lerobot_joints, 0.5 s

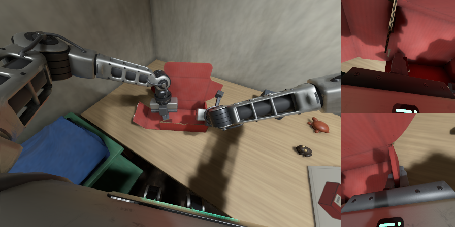R joints 93 24 -130 110 -151 59 -68, 483 -89 29, 64 6 -76, 10 -100 0, 9. L joints 89 27 -114 92 -79 64 -114, 413 87 23, -17 -12 -98, 11 -99 10, 0. Torso joints 410. Base. Head 10 52. Camera 113 14 476, 61 11 -79, 18 -98 0
{"right_j1.pos": 92.8, "right_j2.pos": 24.2, "right_j3.pos": -129.6, "right_j4.pos": 110.2, "right_j5.pos": -150.7, "right_j6.pos": 59.0, "right_j7.pos": -68.4, "right_grip.pos": 8, "left_j1.pos": 88.6, "left_j2.pos": 26.9, "left_j3.pos": -114.3, "left_j4.pos": 91.7, "left_j5.pos": -78.9, "left_j6.pos": 63.7, "left_j7.pos": -114.4, "left_grip.pos": 0, "t1.pos": 410.1, "forward.pos": 0.0, "left.pos": 0.0, "turn_left.pos": 0.0, "pan.pos": 10.3, "tilt.pos": 51.9}

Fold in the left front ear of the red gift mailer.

{"right_j1.pos": 90.9, "right_j2.pos": 23.9, "right_j3.pos": -130.1, "right_j4.pos": 109.8, "right_j5.pos": -154.8, "right_j6.pos": 60.2, "right_j7.pos": -66.2, "right_grip.pos": 0, "left_j1.pos": 89.0, "left_j2.pos": 22.5, "left_j3.pos": -115.0, "left_j4.pos": 91.2, "left_j5.pos": -78.7, "left_j6.pos": 66.8, "left_j7.pos": -109.9, "left_grip.pos": 0, "t1.pos": 409.4, "forward.pos": 0.1, "left.pos": 0.1, "turn_left.pos": 0.0, "pan.pos": 10.3, "tilt.pos": 51.9}
